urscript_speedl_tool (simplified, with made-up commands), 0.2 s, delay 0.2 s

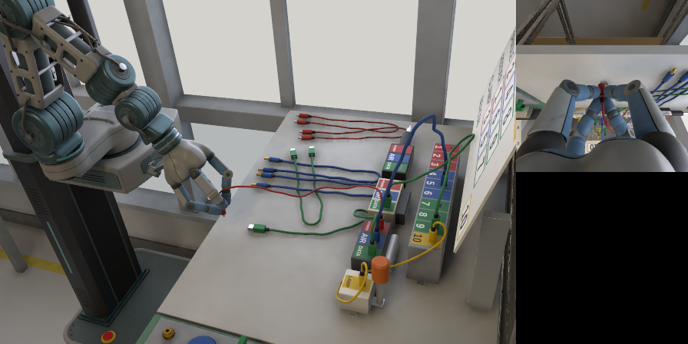R -163 702 862, 52 83 -21, 81 -40 43, 6, tips 0 -17 156, 17 0 157, 0 8 153, -8 0 152. Base. Camera 1634, -7 59 81, 99 12 0

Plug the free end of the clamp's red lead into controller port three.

speedl(in_tool([-0.075, 0.089, -0.048, 0.00, 0.00, 0.00]), a=5)
rq_move(255)
set_thumb([0.000, 0.000, 0.000])
set_index([0.000, 0.000, 0.000])
set_middle([0.000, 0.000, 0.000])
set_ring([0.000, 0.000, 0.000])
set_base([0.000, 0.000, 0.00])
